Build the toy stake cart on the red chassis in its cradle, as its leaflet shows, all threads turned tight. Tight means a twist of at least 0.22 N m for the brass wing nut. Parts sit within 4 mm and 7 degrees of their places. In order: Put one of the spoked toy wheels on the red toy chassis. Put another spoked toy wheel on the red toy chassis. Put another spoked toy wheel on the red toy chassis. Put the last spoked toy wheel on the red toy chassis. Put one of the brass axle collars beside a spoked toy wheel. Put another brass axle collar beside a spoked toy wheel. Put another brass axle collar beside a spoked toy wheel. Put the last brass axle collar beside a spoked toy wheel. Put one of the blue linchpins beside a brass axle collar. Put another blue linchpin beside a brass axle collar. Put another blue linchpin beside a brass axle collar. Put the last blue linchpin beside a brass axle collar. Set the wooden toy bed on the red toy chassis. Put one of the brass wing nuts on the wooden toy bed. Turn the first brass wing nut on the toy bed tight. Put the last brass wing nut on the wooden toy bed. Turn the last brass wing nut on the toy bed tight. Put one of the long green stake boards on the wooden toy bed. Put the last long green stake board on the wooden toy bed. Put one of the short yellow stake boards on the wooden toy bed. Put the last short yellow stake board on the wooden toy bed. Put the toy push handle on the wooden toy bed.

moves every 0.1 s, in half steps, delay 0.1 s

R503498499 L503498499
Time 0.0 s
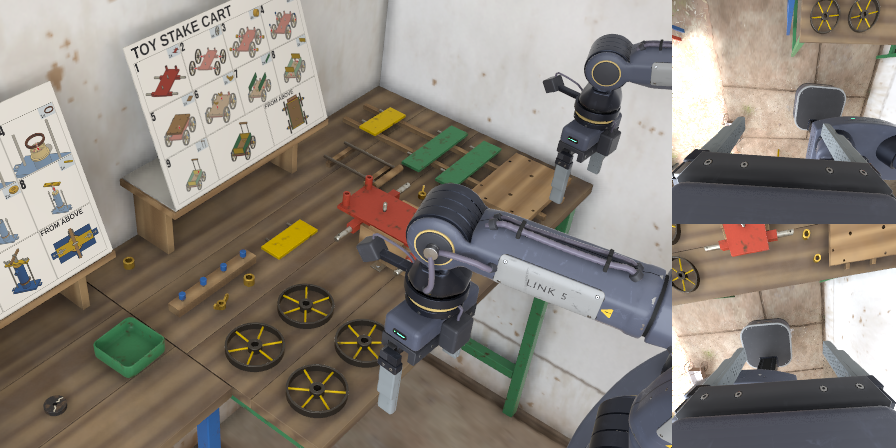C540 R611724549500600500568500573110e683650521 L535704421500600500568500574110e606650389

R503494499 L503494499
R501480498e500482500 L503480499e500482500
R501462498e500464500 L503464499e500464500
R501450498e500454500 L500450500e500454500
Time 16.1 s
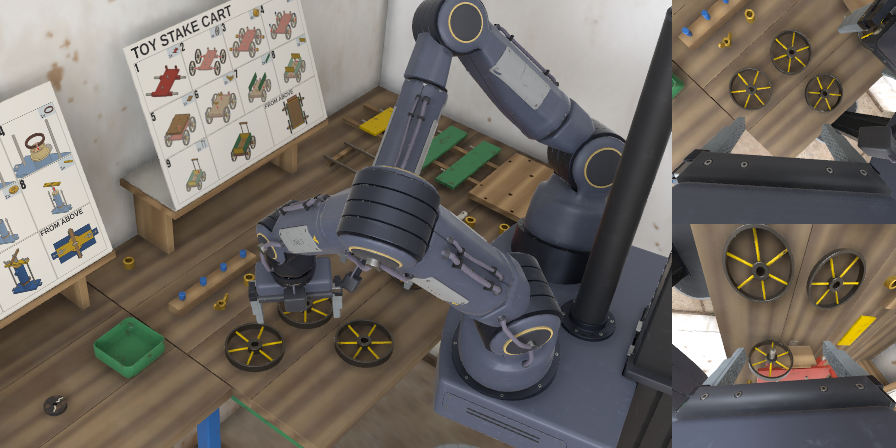C540 R530769534507588547406490532110e551659558 L496758497507597523599490510110e522651431

R487568434509446486500 L442470429468474506500
R491554448508456490500 L457478442475480506500
R494538462505468493500 L469484462482486504500
R498524476501480496500e491528478 L481490474489490502500
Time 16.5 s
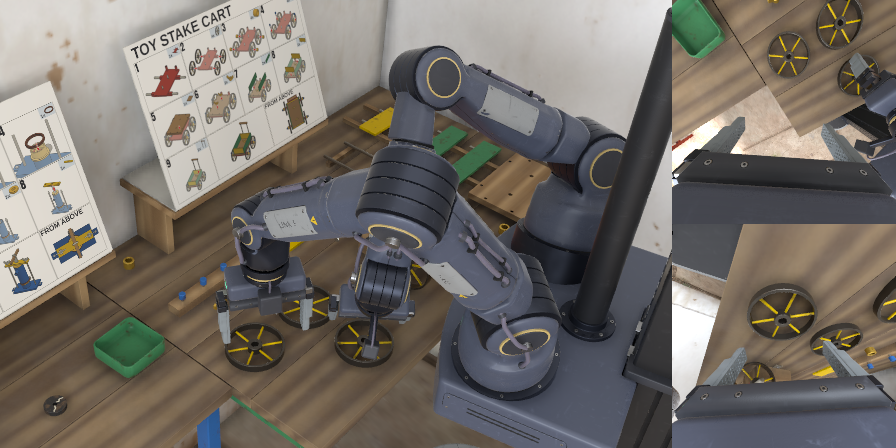C540 R527782521497584554400499496110e543672540 L485753482501600504596498528110e527646434

R498510489501490498500 L491494488
L498496495497498501500
R502500501 L502498501
hold
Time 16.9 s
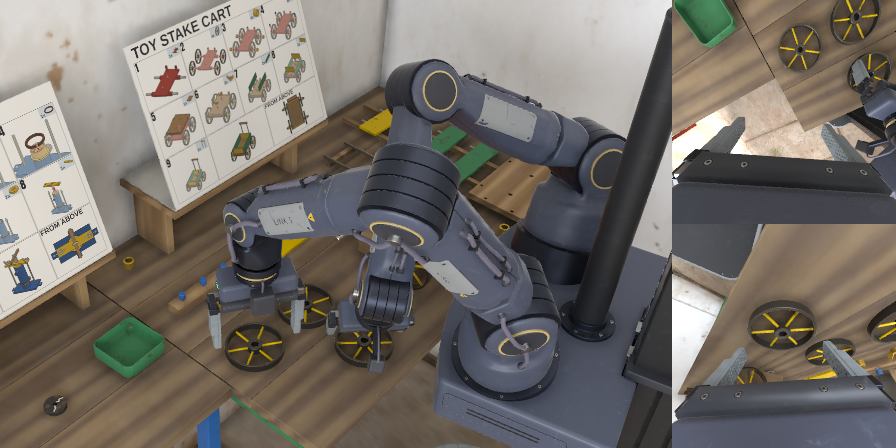C540 R527784519494584554401500489110e541676537 L483751480500600500595500531110e527646435

hold
R502498501
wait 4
R504498501
hold
hold
hold
R502506501
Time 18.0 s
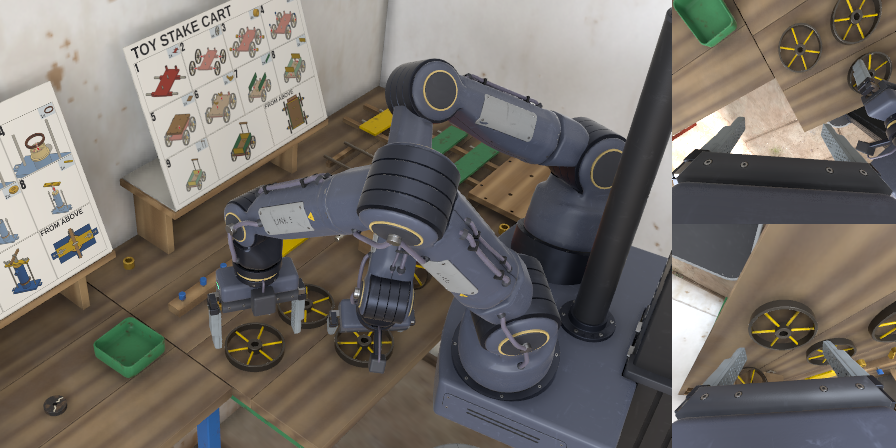C540 R527784519494584554401500489110e541676537 L483752480500600500595500531110e527646435

R502516501
R503524499
R503528499
R503526499499498502500
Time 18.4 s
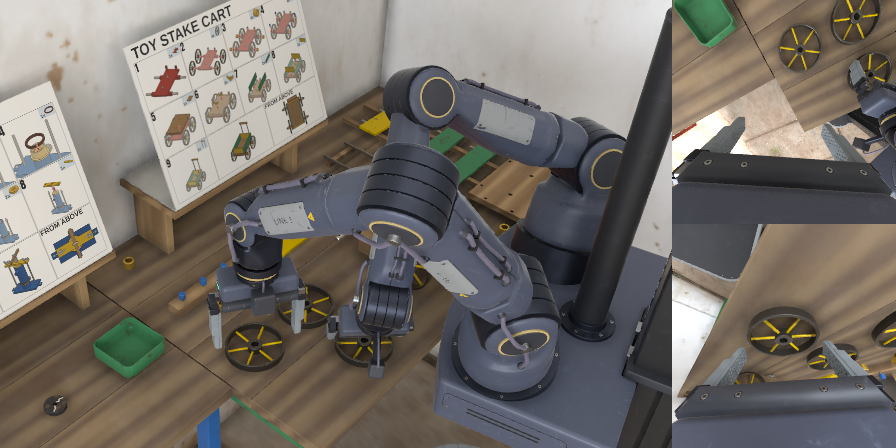C540 R527788518494584554401500489110e541678536 L483752480500600500595500531110e527646435

R504520499
R504512499
R502506501500500500460
R502502501500500500460
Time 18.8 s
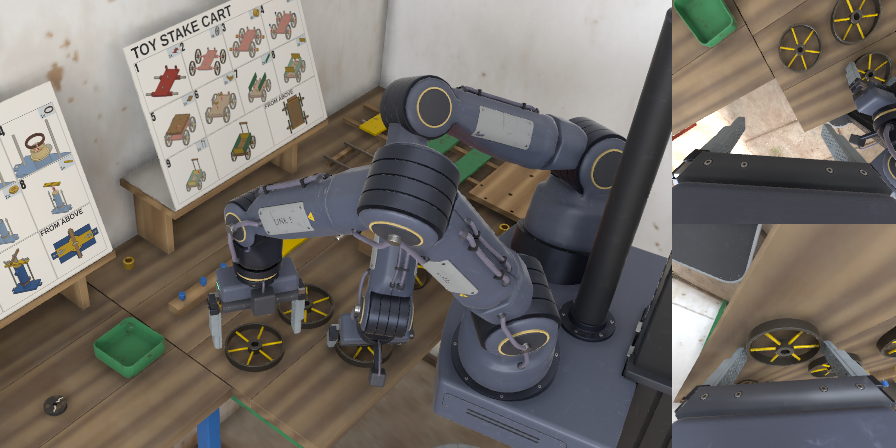C540 R527792518494584554401500489110e540681534 L483752480500600500595500531110e527646435

R502500501500500500460
hold
R502498501500500500460
R502498501500500500490
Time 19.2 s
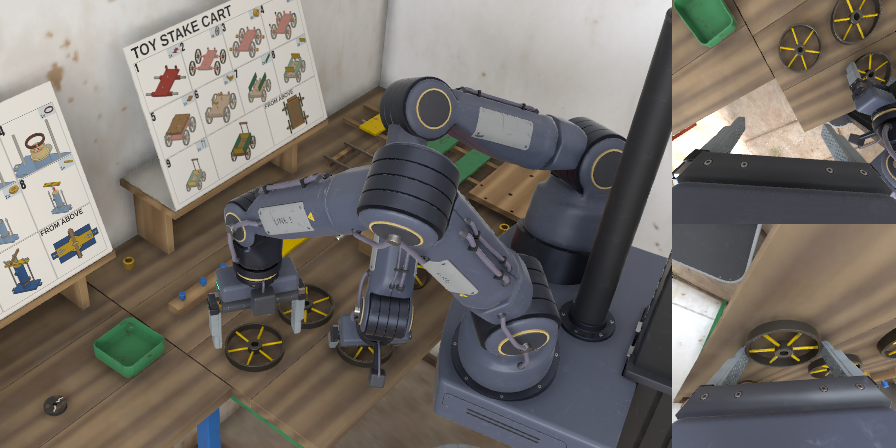C540 R527792518494584554401500489103e540681534 L483752480500600500595500531110e527646435

R502496501500500500490
R502486501500500500490
R501472503
R494452517501502503500
R486434533504504506500
